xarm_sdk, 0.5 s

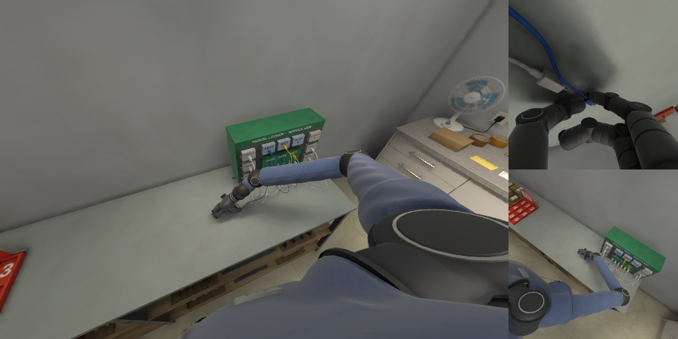R 672 -23 26, 19 64 -74, -70 62 36, 0, tips 0 -24 170, 15 3 172, -15 -25 119. Base. Head -24 47. Camera 130 -39 925, 62 -27 -73, -40 -92 0
arm.set_servo_cartesian([671.9, -22.6, 25.8, 154.0, 34.5, -147.2])
arm.set_gripper_position(0)
arm.move_thumb(0.0, -24.0, 169.9)
arm.move_index(15.2, 2.7, 171.9)
arm.move_middle(-15.2, -25.4, 119.2)
base.move(0.0, 0.0, 0.0)
head.move(-23.6, 46.9)

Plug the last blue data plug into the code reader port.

arm.set_servo_cartesian([672.0, -22.6, 25.8, 154.0, 34.5, -147.2])
arm.set_gripper_position(3)
arm.move_thumb(0.0, -9.4, 162.5)
arm.move_index(15.2, -14.7, 160.5)
arm.move_middle(-15.2, -25.4, 119.4)
